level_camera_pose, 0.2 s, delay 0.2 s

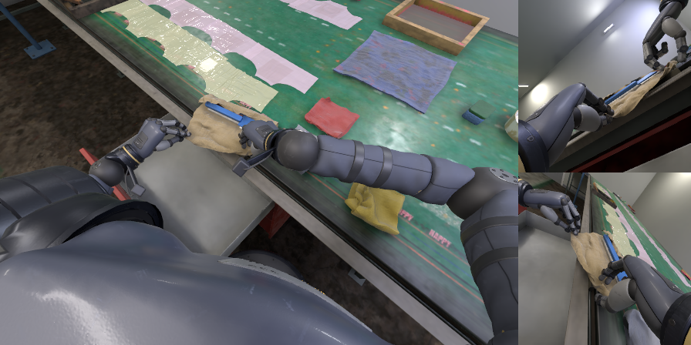R -24 478 321, -17 98 14, -44 -20 88, 27, tips 15 26 124, 24 68 126, 6 68 125, -10 40 65, -21 39 59. L -219 493 394, 60 54 59, -39 84 -38, 0, tips 15 -39 125, 25 -47 125, 5 -48 126, -10 -43 56, -22 -41 51. Base. Head 22 62. Camera 1347, 0 88 47, 100 0 0
R494619330483598514456480588027t500500500i500500500m500500500r500500500l500500500 L445623348560554559461584462000t500500500i500500500m500500500r500500500l500500500 B500500500 E500500

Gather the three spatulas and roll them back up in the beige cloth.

R495613330481597515466479592036t500495500i500504500m500505500 Lt502476490i495510496m500511493r499500500l501501500
